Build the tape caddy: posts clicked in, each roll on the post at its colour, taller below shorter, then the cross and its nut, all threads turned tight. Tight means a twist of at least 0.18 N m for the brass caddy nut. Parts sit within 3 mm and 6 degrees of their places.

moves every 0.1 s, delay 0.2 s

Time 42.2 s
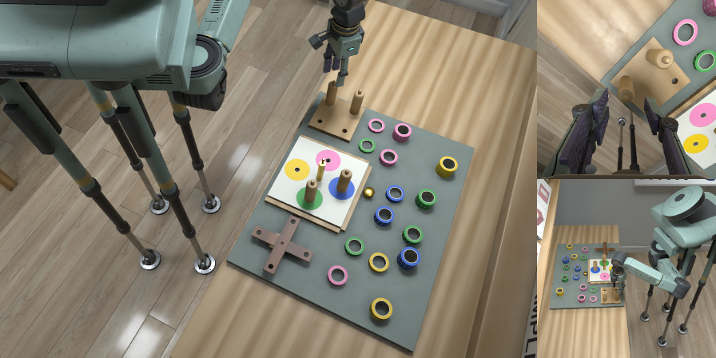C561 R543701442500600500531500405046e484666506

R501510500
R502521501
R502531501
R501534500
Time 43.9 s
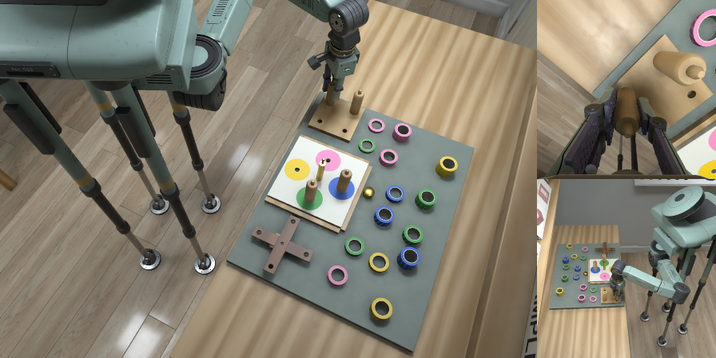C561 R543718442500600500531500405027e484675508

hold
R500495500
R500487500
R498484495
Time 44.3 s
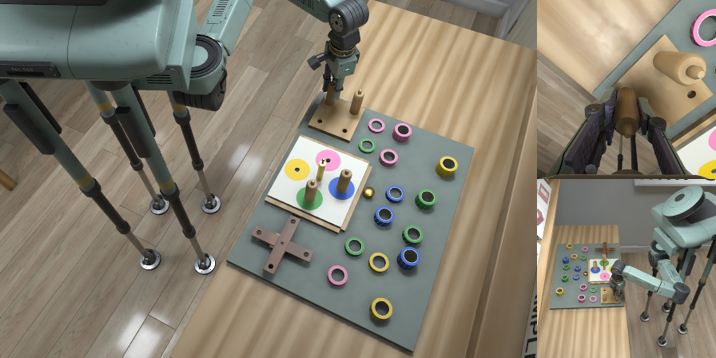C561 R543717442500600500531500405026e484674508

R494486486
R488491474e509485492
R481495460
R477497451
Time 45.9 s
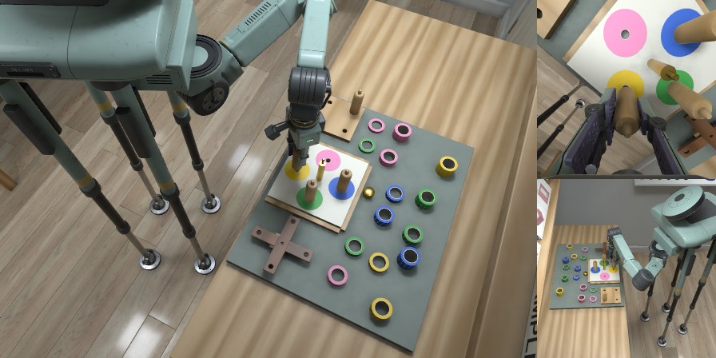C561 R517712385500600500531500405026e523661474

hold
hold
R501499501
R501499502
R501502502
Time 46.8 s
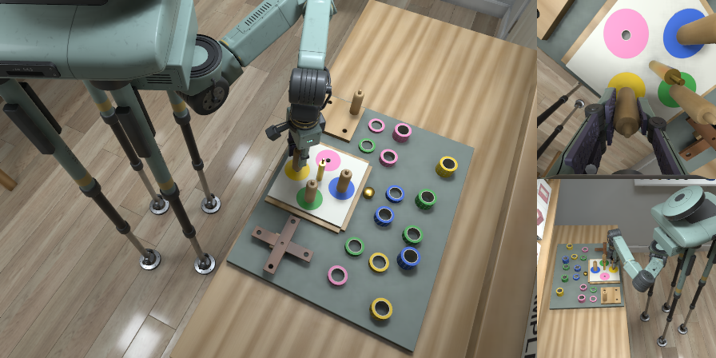C561 R517713385500600500531500405026e523662475

R500504500
R500508500
R500511500
R500511500
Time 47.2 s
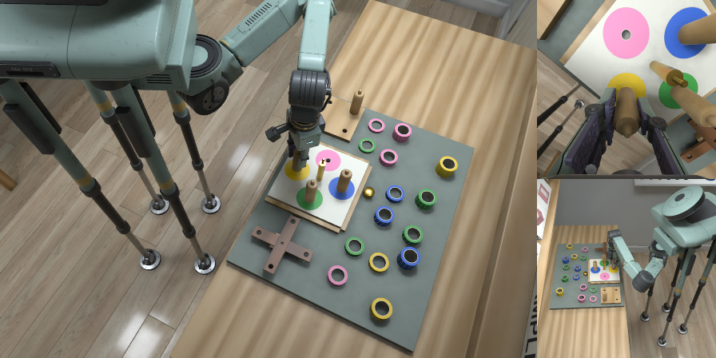C561 R517715385500600500531500405026e523662475

hold
R499505500
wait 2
R499501500
R499498500
hold
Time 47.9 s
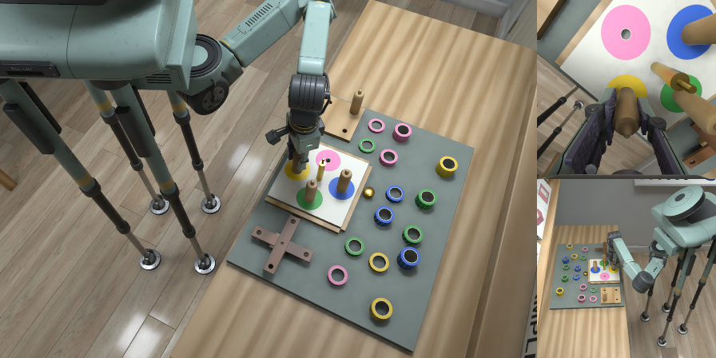C561 R518717385501600500531499405026e524663475

hold
hold
R500498500500500501520
hold
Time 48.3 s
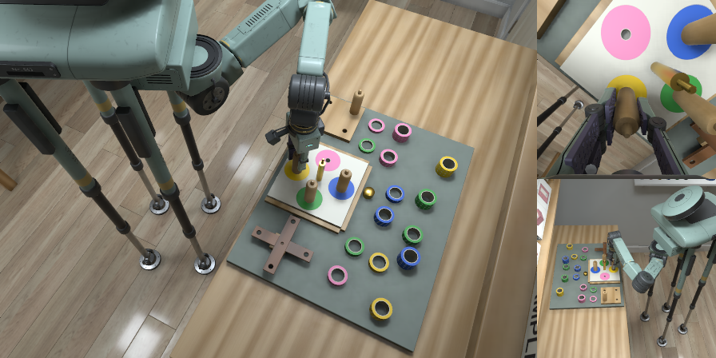C561 R517717385501600500531499405026e524663475

hold
hold
hold
hold
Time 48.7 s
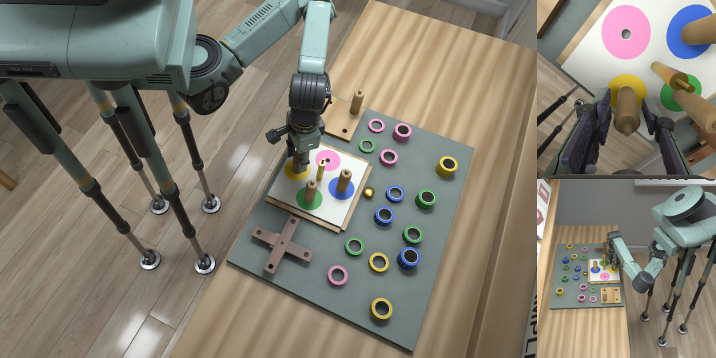C561 R517716385500600500531500405046e524663475

R500493500
R500480500
R500465500
R500454501
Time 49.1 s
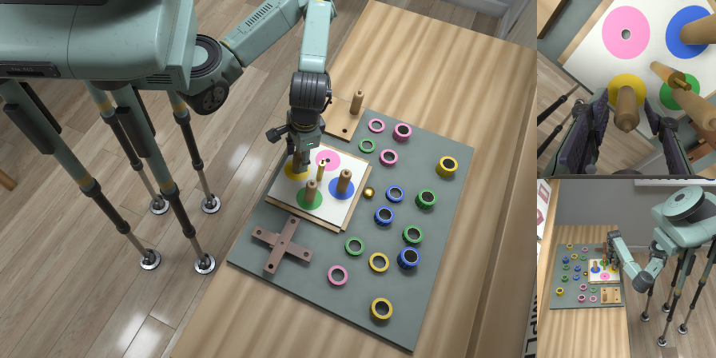C561 R517710385500600499531500405046e523662475

R504455505
R510465512
R520481522
R529494533e488514524
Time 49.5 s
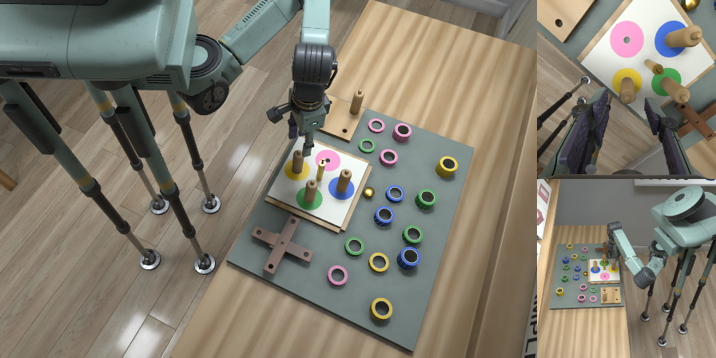C561 R520694388500600499531499405046e520657475

R535502540e484517528
R537504543e476508528
R537504543e474504526
R537503542501500499500e473497522
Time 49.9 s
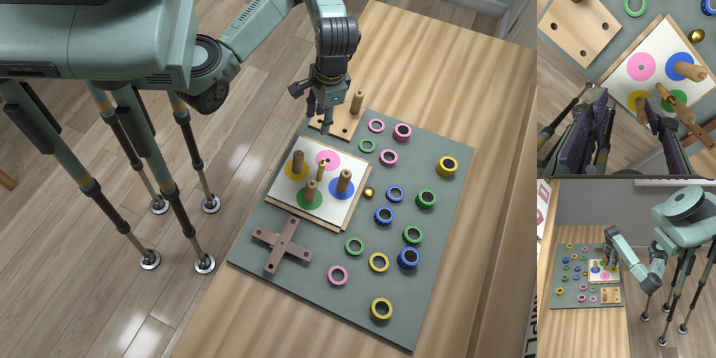C561 R533694403499600499531499405046e514662486

R538504543e478500518
R537504542e480498514
R536505541e482496510
R535505539e488500508
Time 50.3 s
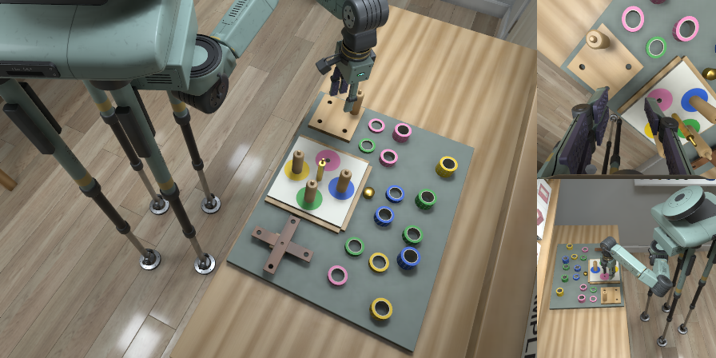C561 R550695423499600499531500405046e504663494

R527509530
R517516518
R506516507
hold
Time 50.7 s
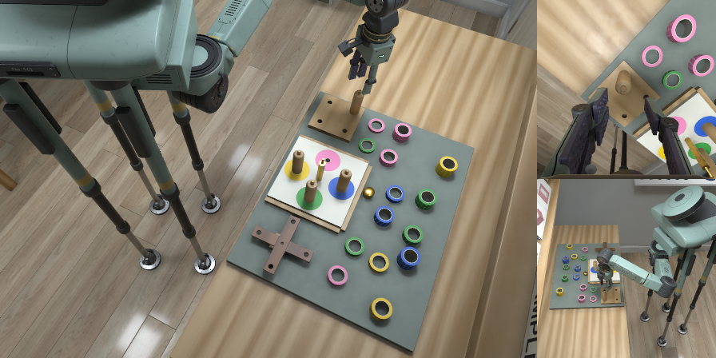C561 R560700433499600499531500405046e501665497

R500501500
hold
hold
R501510499
R501521499
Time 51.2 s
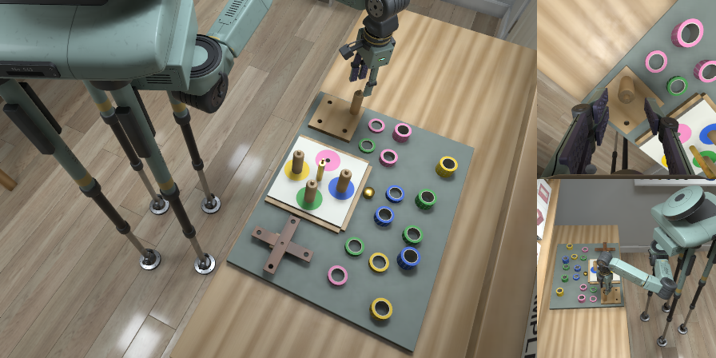C561 R560701434500600500531500405046e501666497

R501531499
R500535500
R500528500
R500520500
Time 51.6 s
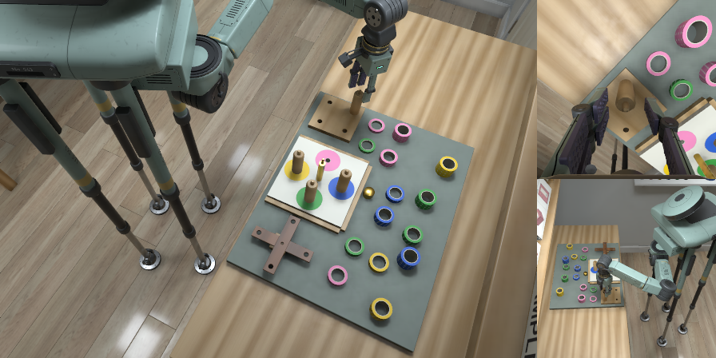C561 R560711433500600500531500405046e501671499

R499509500
R500503500
hold
hold
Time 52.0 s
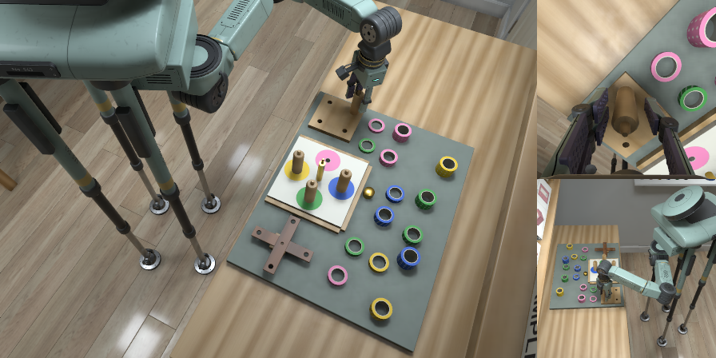C561 R560718433500600500531500405047e501674500

R500500500500500500460
R500500500500500500460
R500500500500500500460
R500500500500500500460
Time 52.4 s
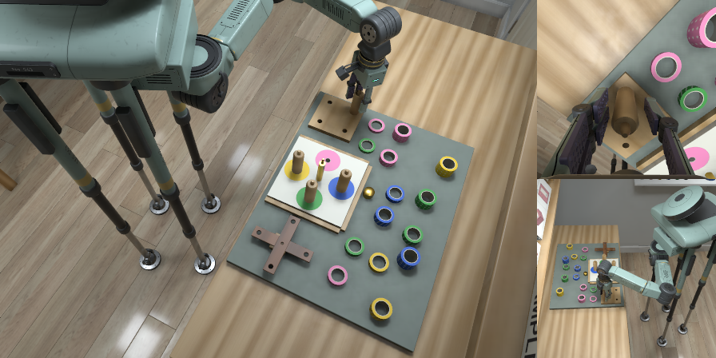C561 R560718433500600500531500405041e501674500

hold
hold
hold
hold
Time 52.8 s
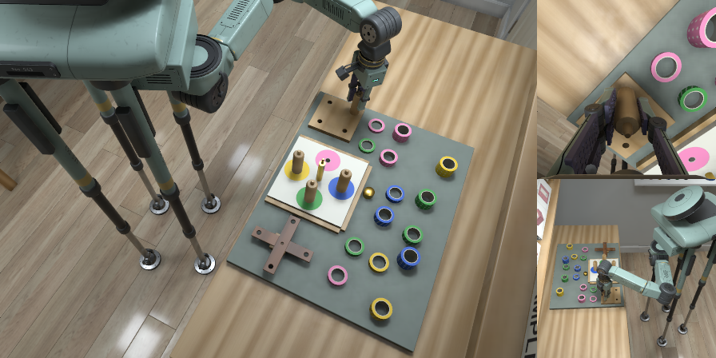C561 R560718433500600500531500405027e501674500

R500498500
R500491500
R499484499
R496484492
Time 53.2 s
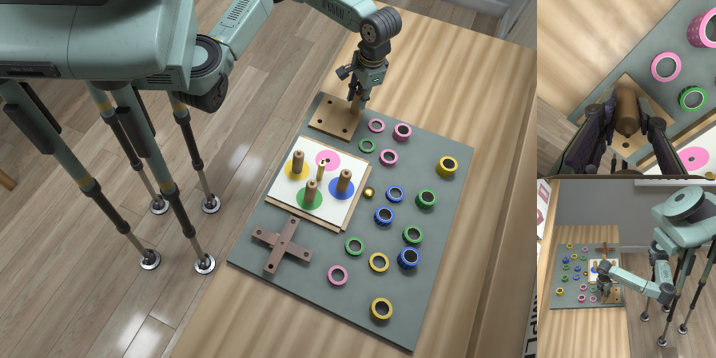C561 R560717433500600500531500405026e501673500

R491489483
R484493470
R478495460
R476497455
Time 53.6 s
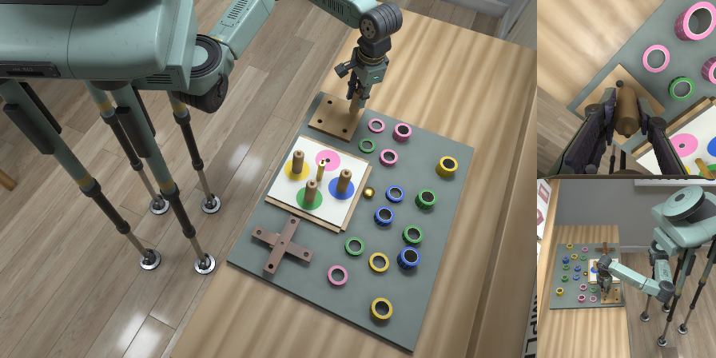C561 R555711424500600500531500405026e504670497

R475497453
R475497453e518484478
R476497454e518483476
R477497457
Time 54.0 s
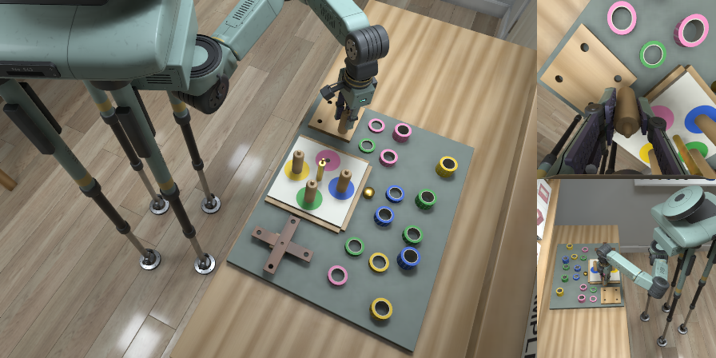C561 R546710407500600501531500405026e511664489

R480498462
R488504477
R495509491
R500508500
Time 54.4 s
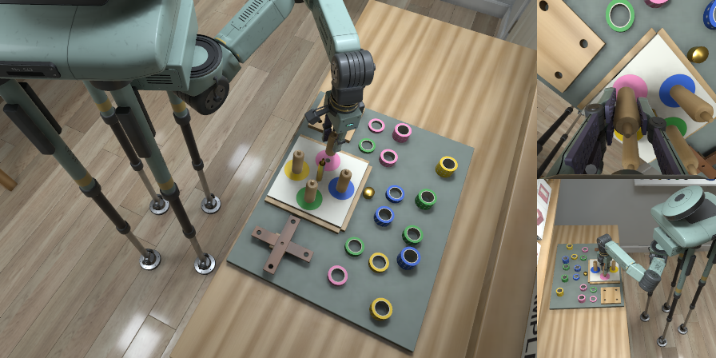C561 R538711391500600501531500405026e518658479

hold
hold
R500500500
hold
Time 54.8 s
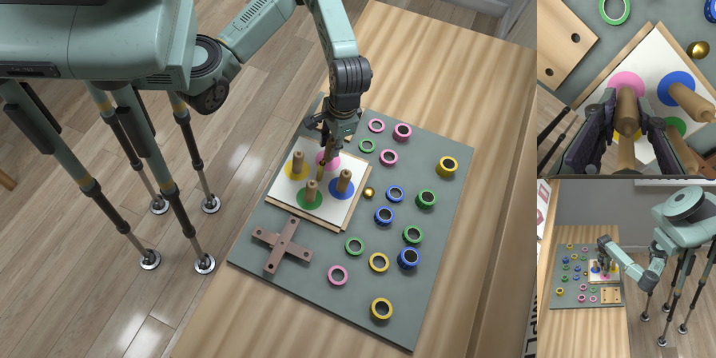C561 R538712392500600500531500405026e518660480

R500502500
R500504501
R500507501
R500507500
R500505499
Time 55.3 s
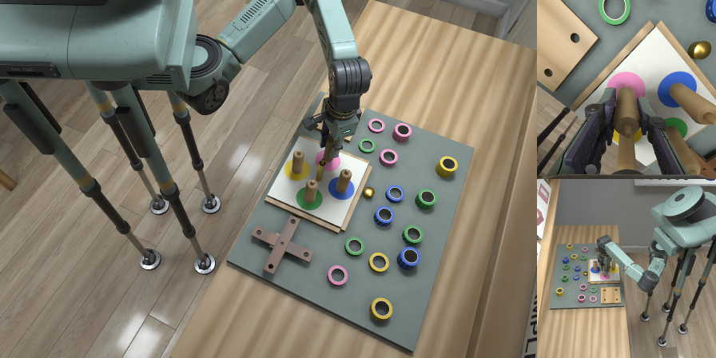C561 R538714392500600500531500405026e518660480

R500502500
hold
hold
R500503500
R500507500
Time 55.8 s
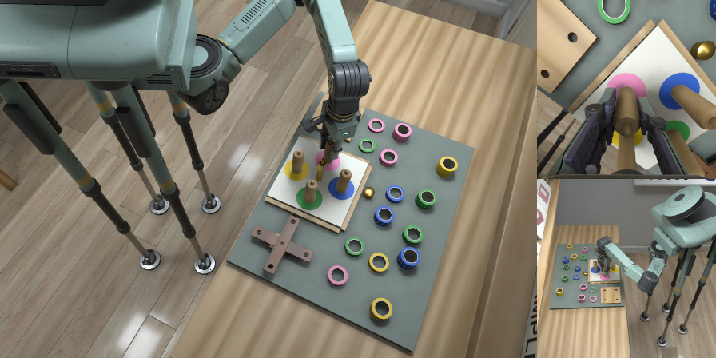C561 R538715392500600500531500405026e519661480

R500511500
R500511500
R499511499
hold
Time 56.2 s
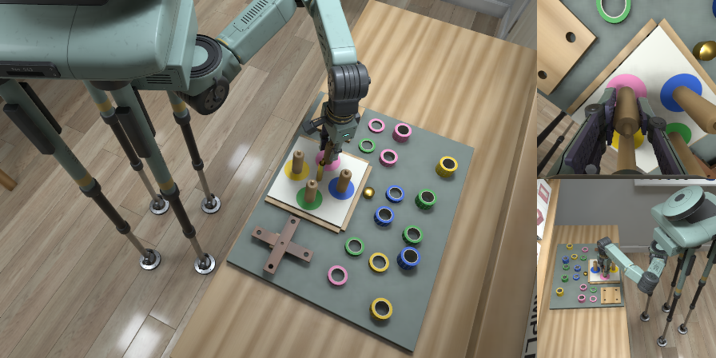C561 R538717392500600500531500405026e519662480

hold
hold
R500503500
R500499500
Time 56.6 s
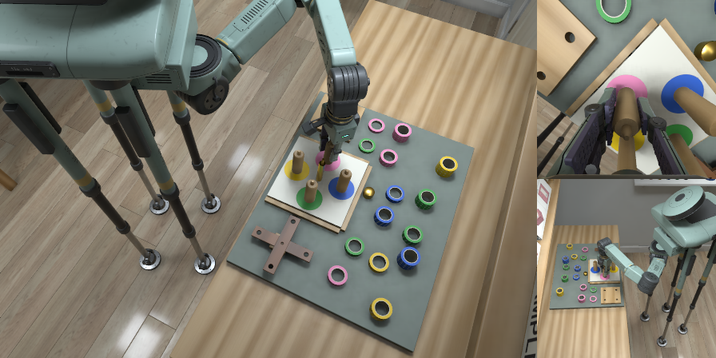C561 R538717392501600500531500405026e519662480

R500498499
hold
hold
hold
R499498500500500500532
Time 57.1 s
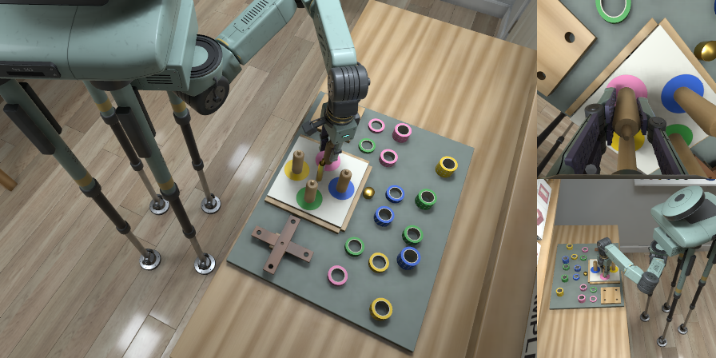C561 R538717392500600500531500405026e519662480

hold
hold
hold
hold
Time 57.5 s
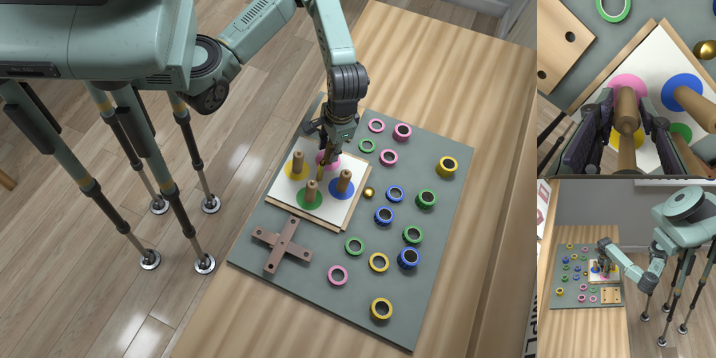C561 R538717392500600500531500405041e519662480

hold
hold
hold
R500493500
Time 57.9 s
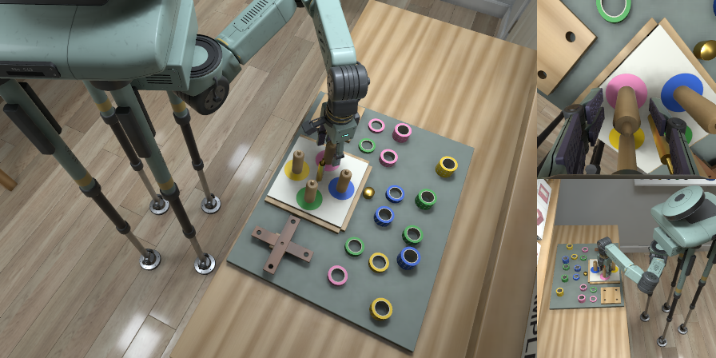C561 R538717392500600500531500405058e519662480

R500479500
R501465500
R502454500
R508458499e496482492
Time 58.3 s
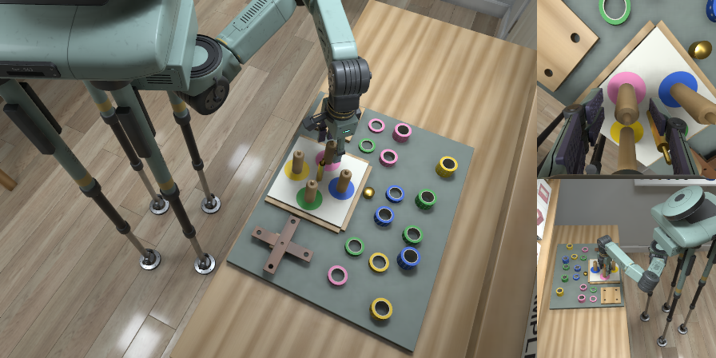C561 R538706392500600500531500405058e518659480

R519469498e500487490
R533487498e508497488
R546501497e515505485
R553510496e518509483
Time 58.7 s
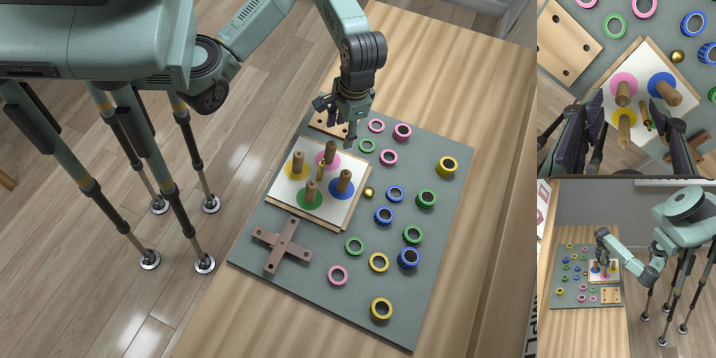C561 R548695391500600500531500405058e518654475

R556514496
R556516497
R555517497
R556517496
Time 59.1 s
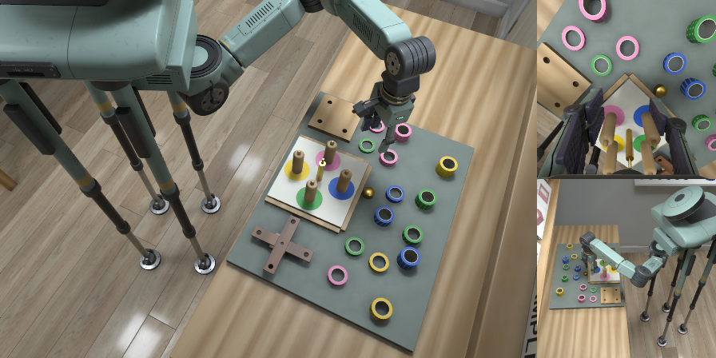C561 R571701390499600500531500405058e526658468

R554516496
R555517496
R555517497
R554517497
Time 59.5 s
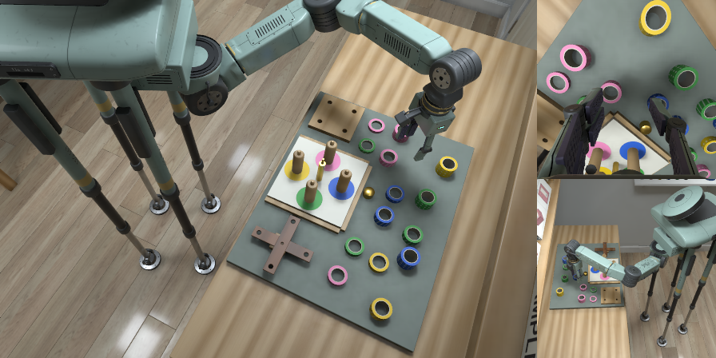C561 R594708388499600500531500405058e535664456

R553517496
R542520497
R526523498
R511519499
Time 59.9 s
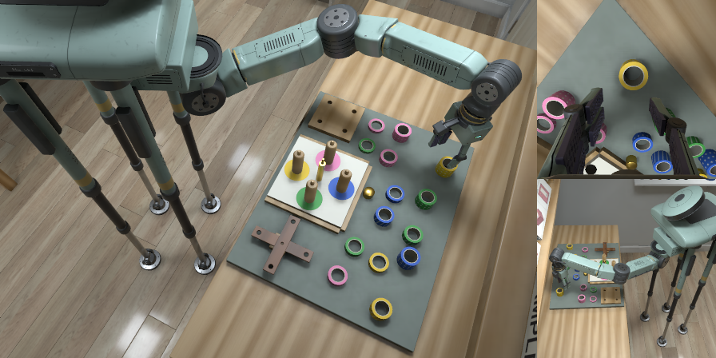C561 R613715387499600500531500405058e541670439

hold
R501502500
hold
hold
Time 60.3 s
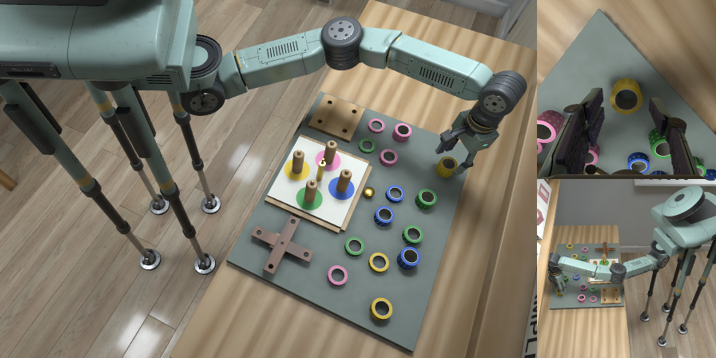C561 R615719387500600500531500405058e542673438

R500510500
R501519499
R501520500
R500514500
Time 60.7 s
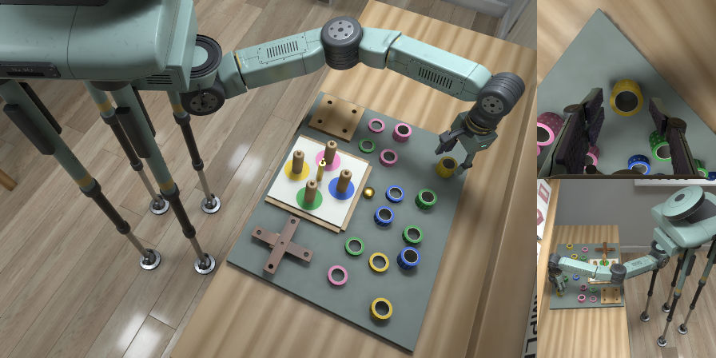C561 R615724387500600500531500405058e543675439

R500507500
hold
R500500500
hold
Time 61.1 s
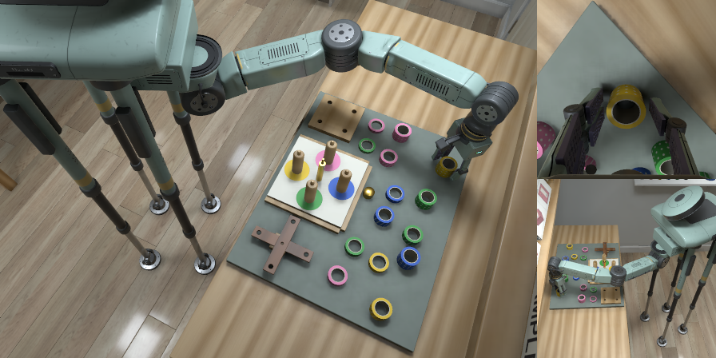C561 R615726387500600500531500405059e543676440

hold
R500500500500500500481
hold
hold
hold
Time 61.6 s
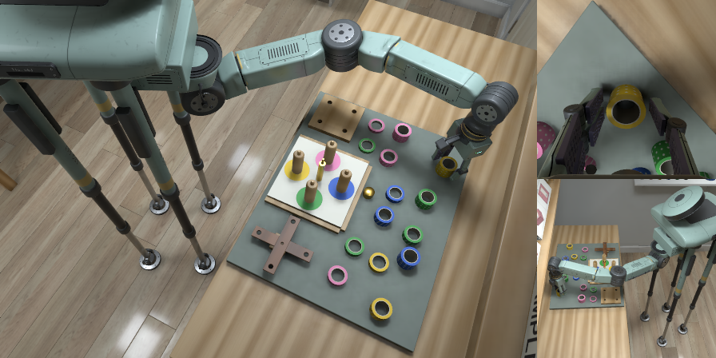C561 R615726387500600500531500405053e543676440

hold
hold
R500498500
R497491500
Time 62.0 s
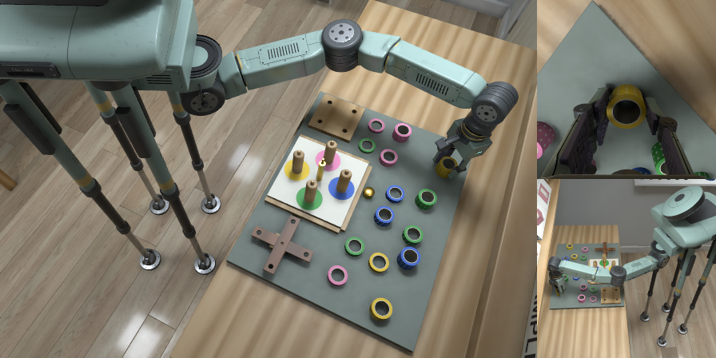C561 R615726387500600500531500405044e543676440

R491482500
R476478500
R461478499
R452479499
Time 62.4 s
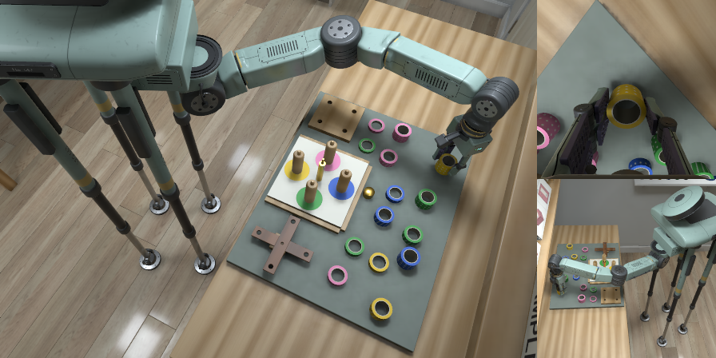C561 R608719387501600500531500405044e541673444

R450480499
R448480499
R448480499
R449480499e484483521
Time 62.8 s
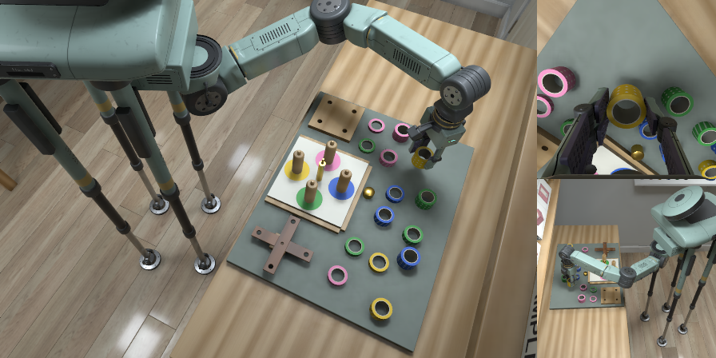C561 R590712386502600500531500405044e535666457

R449480499e484483518
R448480498e484484516
R448480498
R448480499
